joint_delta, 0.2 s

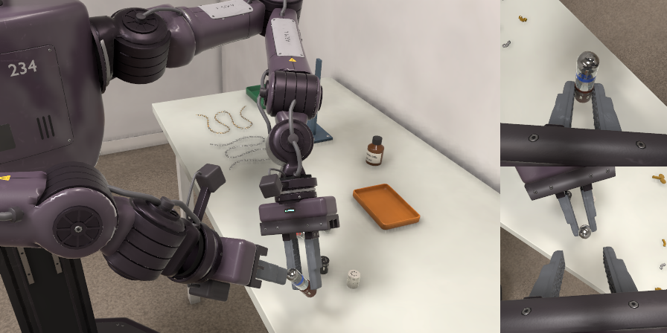R joints 100 11 -105 90 -28 17 -119, 458 217 140, -5 74 -67, 87 36 34, 42. L joints 64 98 -76 132 -40 -12 -126, 449 305 70, 57 -23 -79, -77 -49 -41, 19. Torso joints 640. Camera 836 -56 594, -71 47 -53, 55 83 1

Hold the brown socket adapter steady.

R485490499492513486498500 L502481508498483495502481
